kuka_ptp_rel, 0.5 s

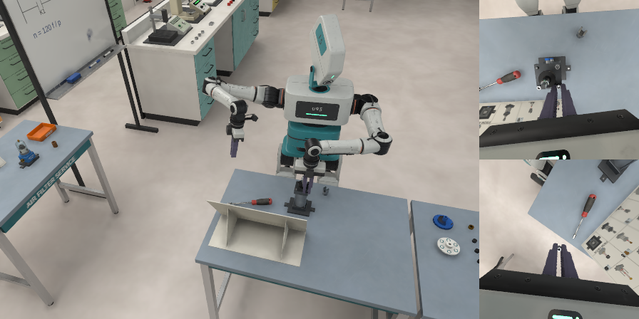R joints 141 72 -124 118 -77 99 -71, 375 -373 261, 6 -12 -99, 92 40 0, 9. L joints 91 10 -86 83 -90 94 -106, 464 -7 163, 0 0 -100, -1 100 0, 11. Torso joints 370. Base. Camera 1636 -54 1348, -74 -17 -65, -20 98 -3

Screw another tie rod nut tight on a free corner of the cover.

R: GRIP(0.4)
L: PTP_REL {A1 -0.03, A2 1.17, A3 0.03, A4 1.73, A5 0.04, A6 0.08, A7 49.18}
L: GRIP(0.0)
